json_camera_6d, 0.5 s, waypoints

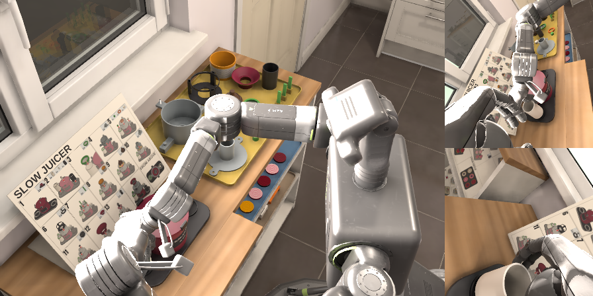R -216 250 1193, -2 57 82, -99 9 -9, 50, tips 15 11 124, 24 76 125, 6 76 125, -10 42 56, -22 42 51. L -150 227 882, 0 67 74, 7 74 -67, 30, tips 15 -25 124, 24 -69 125, 6 -69 125, -10 -40 66, -21 -39 60. Base. Camera 1957, 0 -68 -74
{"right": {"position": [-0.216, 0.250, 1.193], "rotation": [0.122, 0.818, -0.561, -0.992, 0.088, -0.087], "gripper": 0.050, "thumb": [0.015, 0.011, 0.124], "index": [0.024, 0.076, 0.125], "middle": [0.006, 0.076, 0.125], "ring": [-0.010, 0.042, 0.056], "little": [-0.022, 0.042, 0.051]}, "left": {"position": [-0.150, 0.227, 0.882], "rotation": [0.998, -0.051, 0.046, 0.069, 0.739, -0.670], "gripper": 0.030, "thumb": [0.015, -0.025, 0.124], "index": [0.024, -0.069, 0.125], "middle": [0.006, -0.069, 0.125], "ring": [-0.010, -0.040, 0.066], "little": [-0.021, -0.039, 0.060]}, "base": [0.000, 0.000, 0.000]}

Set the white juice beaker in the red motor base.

{"right": {"position": [-0.216, 0.249, 1.195], "rotation": [0.124, 0.816, -0.564, -0.992, 0.092, -0.085], "gripper": 0.036, "thumb": [0.018, 0.043, 0.118], "index": [0.022, 0.060, 0.121], "middle": [0.006, 0.060, 0.120], "ring": [-0.010, 0.042, 0.057], "little": [-0.022, 0.042, 0.050]}, "left": {"position": [-0.149, 0.227, 0.882], "rotation": [0.998, -0.050, 0.047, 0.069, 0.738, -0.671], "gripper": 0.029, "thumb": [0.015, -0.025, 0.124], "index": [0.024, -0.069, 0.126], "middle": [0.006, -0.070, 0.125], "ring": [-0.010, -0.040, 0.067], "little": [-0.021, -0.040, 0.060]}, "base": [0.000, 0.000, 0.001]}
